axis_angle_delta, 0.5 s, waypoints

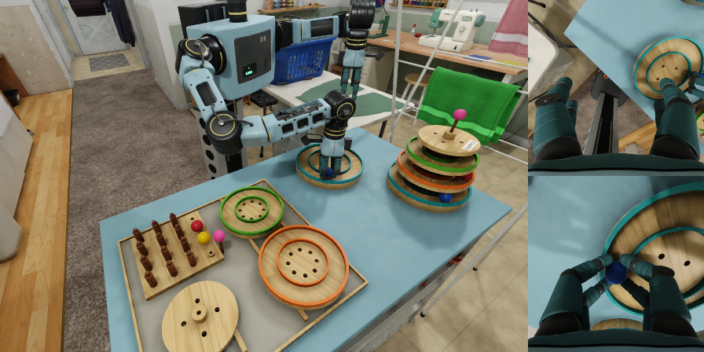R 499 -125 54, 0 0 -100, -52 85 0, 8, tips 19 -12 130, 19 12 130, -19 13 130, -19 -12 130. L 425 137 223, 0 0 -100, 41 -91 0, 112, tips 19 66 131, 19 -66 131, -19 -66 131, -19 66 131. Base. Camera 728 -740 555, -48 61 -63, 80 60 -3

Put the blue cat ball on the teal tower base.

right position: 0.1 -0.2 -0.4; rotation: 0.63 -0.69 0.36 0.1; gripper: 0.0; thumb: 0.0 0.1 0.0; index: 0.0 -0.2 -0.1; middle: 0.0 -0.2 0.0; ring: 0.0 0.2 -0.1
left position: 0.0 0.0 0.0
base: 0.0 0.0 0.0
